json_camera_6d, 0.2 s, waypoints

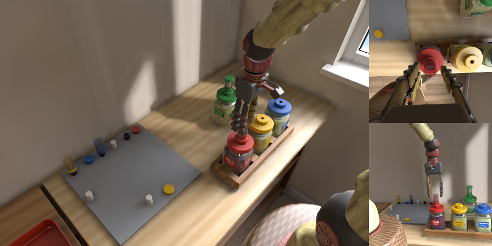R 193 0 864, 1 72 69, 70 -50 51, 50. Base. Camera 854, -1 -72 -70
{"arm": {"position": [0.193, 0.000, 0.864], "rotation": [-0.713, -0.482, 0.510, 0.701, -0.500, 0.508], "gripper": 0.050}, "base": [0.000, 0.000, 0.000]}

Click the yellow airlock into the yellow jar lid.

{"arm": {"position": [0.188, -0.020, 0.844], "rotation": [-0.713, -0.481, 0.511, 0.701, -0.500, 0.508], "gripper": 0.050}, "base": [0.000, 0.000, 0.000]}
